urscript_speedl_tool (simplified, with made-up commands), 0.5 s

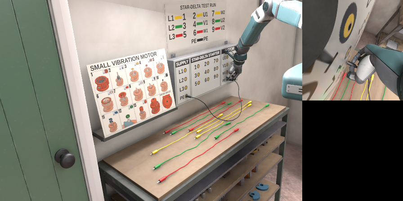R 460 450 1549, -57 82 3, 66 45 60, 5, tips 15 33 106, 18 61 109, 6 45 63. Camera 1472, -3 33 94, 100 9 0

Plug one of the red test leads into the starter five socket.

speedl(in_tool([-0.008, 0.003, -0.017, -0.01, 0.01, 0.02]), a=5)
rq_move(220)
set_thumb([0.002, -0.005, -0.001])
set_index([-0.001, 0.003, -0.002])
set_middle([0.000, -0.002, 0.018])
